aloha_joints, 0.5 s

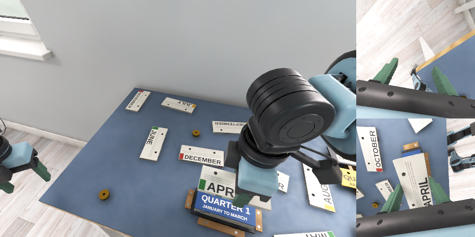R joints 129 38 -89 130 97 -90 19, 376 -124 899, 0 0 -100, -96 29 0, 56. L joints 114 77 -91 116 84 -83 -118, 433 397 800, -1 0 -100, 38 -93 0, 75. Torso joints 335. Base. Head 0 44. Camera 219 0 1240, 72 0 -69, 0 -100 0
[1.981, 1.336, -1.590, 2.025, 1.471, -1.447, -2.058, 0.68, 2.246, 0.662, -1.553, 2.263, 1.695, -1.578, 0.326, 0.51, 0.335, 0.000, 0.000, 0.000, -0.002, 0.768]

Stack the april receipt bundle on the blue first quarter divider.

[1.981, 1.335, -1.590, 2.025, 1.471, -1.447, -2.058, 0.68, 2.222, 0.664, -1.569, 2.266, 1.662, -1.566, 0.327, 0.45, 0.335, 0.000, 0.000, 0.000, -0.002, 0.768]
